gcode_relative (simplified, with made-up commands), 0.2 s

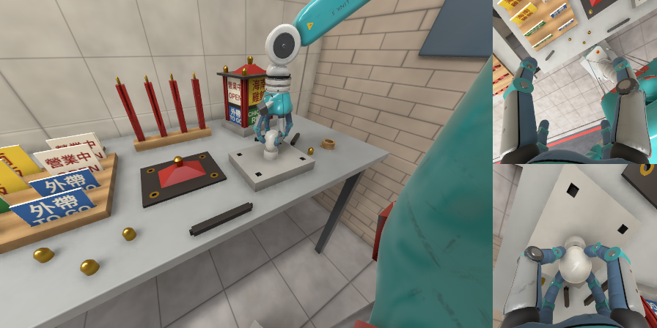R 388 -416 94, 0 -1 -100, 88 -47 0, 39, tips 0 -26 122, 27 0 122, 0 26 122, -25 0 122. L 400 128 539, 1 0 -100, 0 -100 0, 126, tips 0 73 123, 73 0 123, 0 -73 123, -73 0 123. Base. Head -45 35. Camera 139 -62 303, 58 -58 -57, -71 -71 0

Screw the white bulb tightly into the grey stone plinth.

T1 G91 G1 X0.0 Y0.0 Z0.0 A-0.1 B0.3 C-22.6 S23.7
